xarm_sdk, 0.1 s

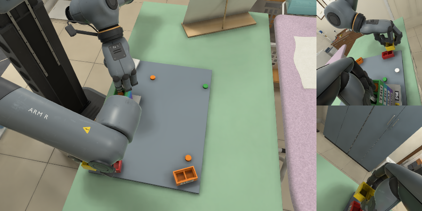R 521 -299 89, 2 1 -100, -94 -35 -2, 27, tips 17 25 123, 25 69 125, 6 68 125, -14 43 56. L 479 -101 131, 0 0 -100, -83 55 0, 0, tips 24 -44 81, 24 -48 124, 6 -44 75, -13 -41 67. Base. Camera 800 -404 674, -30 46 -83, 86 52 -2
right.set_servo_cartesian([520.7, -298.6, 88.6, -179.1, 0.0, -69.7])
right.set_gripper_position(242)
right.move_thumb(16.5, 24.5, 123.5)
right.move_index(25.5, 68.6, 124.6)
right.move_middle(5.6, 68.1, 124.5)
right.move_ring(-13.5, 42.7, 56.3)
left.set_servo_cartesian([479.4, -101.3, 130.9, -179.9, 0.2, -123.6])
left.set_gripper_position(0)
left.move_thumb(23.9, -43.8, 80.6)
left.move_index(23.5, -47.8, 124.0)
left.move_middle(5.6, -43.5, 74.6)
left.move_ring(-13.1, -40.5, 66.9)
base.move(0.0, 0.0, 0.0)

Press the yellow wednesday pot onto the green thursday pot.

right.set_servo_cartesian([520.7, -298.6, 88.7, -179.1, 0.0, -69.7])
right.set_gripper_position(109)
right.move_thumb(21.5, 62.4, 107.6)
right.move_index(23.6, 48.3, 118.1)
right.move_middle(5.6, 48.8, 116.5)
right.move_ring(-13.4, 42.7, 56.2)
left.set_servo_cartesian([477.1, -94.2, 142.8, -179.9, 0.2, -123.6])
left.move_thumb(23.9, -43.9, 80.6)
left.move_index(23.6, -46.6, 123.9)
left.move_middle(5.6, -43.5, 74.5)
left.move_ring(-12.7, -40.2, 67.7)
